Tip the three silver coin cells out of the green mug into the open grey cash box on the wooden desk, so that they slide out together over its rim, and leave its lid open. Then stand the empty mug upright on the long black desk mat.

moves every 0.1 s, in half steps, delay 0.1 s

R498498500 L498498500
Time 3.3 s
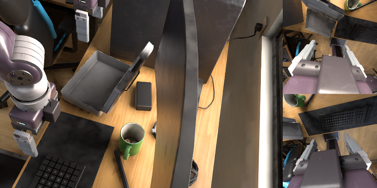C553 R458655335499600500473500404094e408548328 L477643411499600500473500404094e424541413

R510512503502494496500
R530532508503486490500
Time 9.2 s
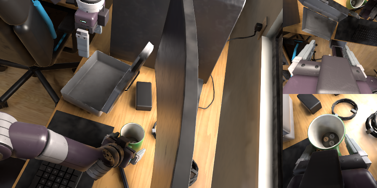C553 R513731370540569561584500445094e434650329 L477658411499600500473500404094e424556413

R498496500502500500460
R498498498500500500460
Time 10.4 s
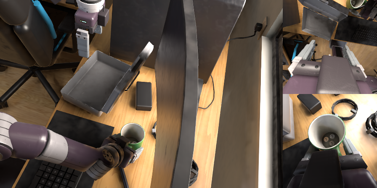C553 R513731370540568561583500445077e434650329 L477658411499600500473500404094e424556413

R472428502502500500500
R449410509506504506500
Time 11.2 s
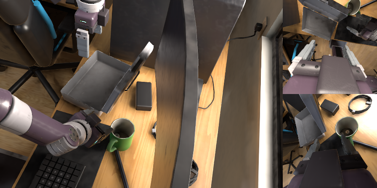C553 R485709378534568565571527435058e421618332 L477658411499600500473500404094e424556413

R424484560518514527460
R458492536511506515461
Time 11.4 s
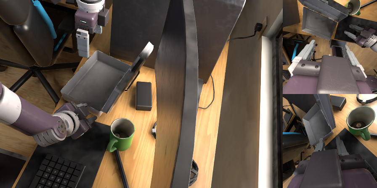C553 R475707384531567567563538433024e417614334 L477658411499600500473500404094e424556413

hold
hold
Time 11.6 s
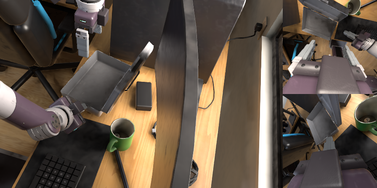C553 R472706387530566569560542433000e415612336 L477658411499600500473500404094e424556413

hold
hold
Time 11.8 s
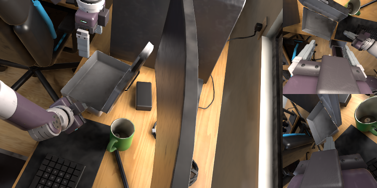C553 R473706387530566569561543433000e415612336 L477658411499600500473500404094e424557413

R500498494
R514500471496494494500
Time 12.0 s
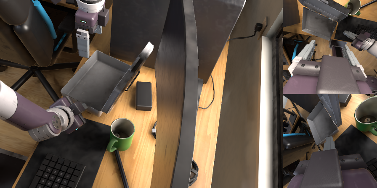C553 R472706387530566569561543433000e415612336 L477658411499600500473500404094e424556413

R531502446491488487540
R542502424485484481540
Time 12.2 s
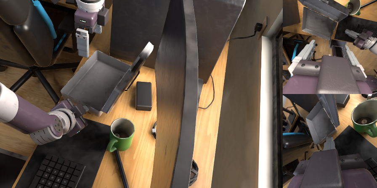C553 R475707383530566569564540434000e416613335 L477658411499600500473500404094e424556413

R547498415483482477540
R547498413481480477540
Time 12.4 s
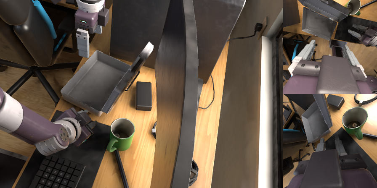C553 R480707375530568567571531437043e418614331 L477658411499600500473500404094e424556413

R545502416481478477540
R544506428481478475521
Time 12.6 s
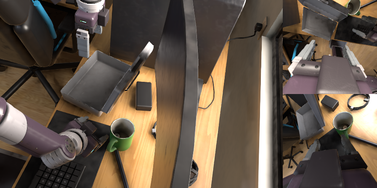C553 R485707366531569565578521441083e421614327 L477658411499600500473500404094e424556413

R543512446481480477500
R538524474485484481500
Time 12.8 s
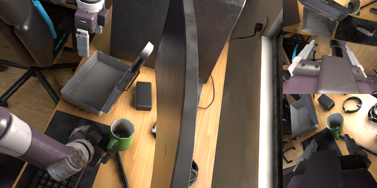C553 R490708359531570564584511447094e423617323 L477658411499600500473500404094e424556413

R532532496489488485500
R518522505
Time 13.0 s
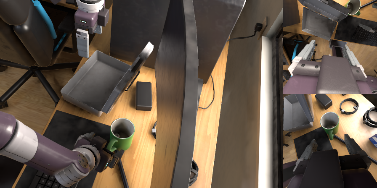C553 R494711357532571562587503452094e425620321 L477658411499600500473500404094e424556413

hold
hold
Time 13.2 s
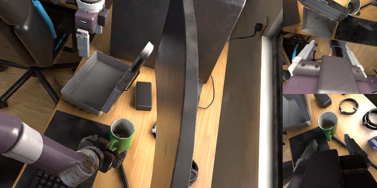C553 R496713358532572562588500453094e426624322 L477658411499600500473500404094e424556413

hold
hold
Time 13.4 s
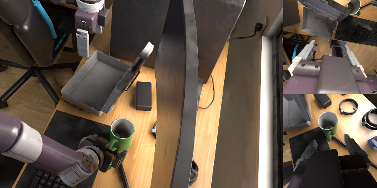C553 R496713358533572561588500453094e426623322 L477658411499600500473500404094e424556413

hold
R509514519
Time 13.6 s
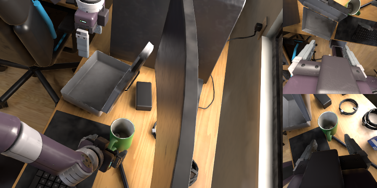C553 R496713358533572561588500452094e426623322 L477658411499600500473500404094e424556413

R520530537
R525548548
